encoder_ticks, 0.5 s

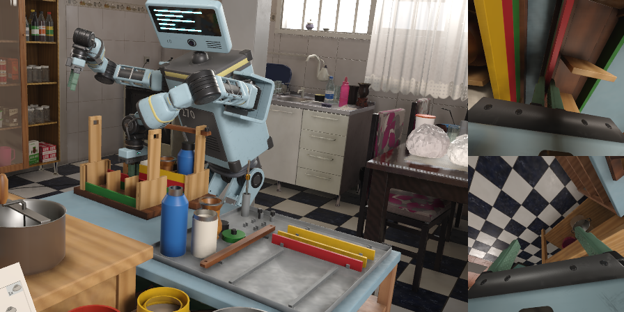R joints 114 60 -59 106 -95 114 -119, 490 -369 1136, 23 -8 -97, 33 94 0, 110. L joints 128 24 -126 102 97 -58 -5, 478 127 853, 1 0 -100, 97 22 1, 7. Torso joints 429. Base. Camera 1411 1678 1397, -66 -72 -23, -75 66 7
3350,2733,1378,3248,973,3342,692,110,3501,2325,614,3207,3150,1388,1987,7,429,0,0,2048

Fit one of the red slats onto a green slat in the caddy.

3351,2733,1378,3248,973,3342,692,110,3500,2325,614,3208,3149,1389,1988,19,429,0,0,2048
